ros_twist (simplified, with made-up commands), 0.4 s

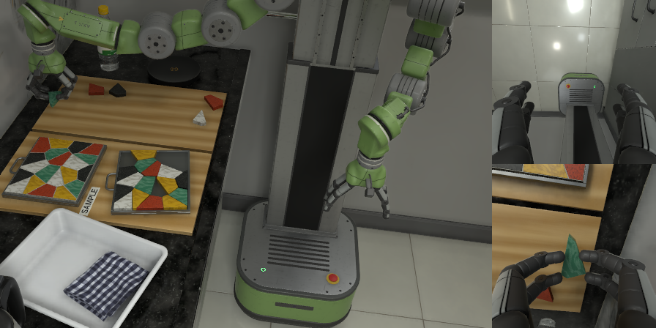R 149 -791 80, 0 0 -100, 15 -99 0, 18, tips 18 -19 130, 18 15 131, -18 23 131, -18 -25 131. L 381 75 26, 0 0 -100, 0 -100 0, 126, tips 18 74 147, 18 -74 147, -18 -74 147, -18 74 147. Base. Camera 1356 -164 978, -75 -4 -66, -11 99 7

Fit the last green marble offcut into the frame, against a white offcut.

right_twist: {linear: {x: -0.001, y: 0.001, z: 0.003}, angular: {x: 0.00, y: 0.00, z: 0.00}}
right_gripper: {position: 0.003}
right_thumb: {thumb_x: 0.000, thumb_y: 0.000, thumb_z: 0.000}
right_index: {index_x: 0.000, index_y: 0.000, index_z: 0.000}
right_middle: {middle_x: 0.000, middle_y: 0.000, middle_z: 0.000}
right_ring: {ring_x: 0.000, ring_y: 0.000, ring_z: 0.000}
left_twist: {linear: {x: -0.002, y: 0.003, z: 0.001}, angular: {x: 0.00, y: 0.00, z: 0.00}}
left_gripper: {position: 0.126}
left_thumb: {thumb_x: 0.000, thumb_y: 0.000, thumb_z: 0.000}
left_index: {index_x: 0.000, index_y: 0.000, index_z: 0.000}
left_middle: {middle_x: 0.000, middle_y: 0.000, middle_z: 0.000}
left_ring: {ring_x: 0.000, ring_y: 0.000, ring_z: 0.000}
cmd_vel: {linear: {x: -0.073, y: 0.152}, angular: {z: 0.005}}
